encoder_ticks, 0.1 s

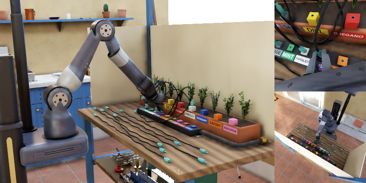R joints 3 43 95 88 23 -111, 627 58 66, 62 35 -70, 49 -87 0, 11. Torso joints 492. Base. Camera -290 -1504 505, 44 88 -19, 89 -45 -4
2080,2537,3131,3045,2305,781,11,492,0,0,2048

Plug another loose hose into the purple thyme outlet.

2078,2555,3125,3036,2299,788,0,492,0,0,2048
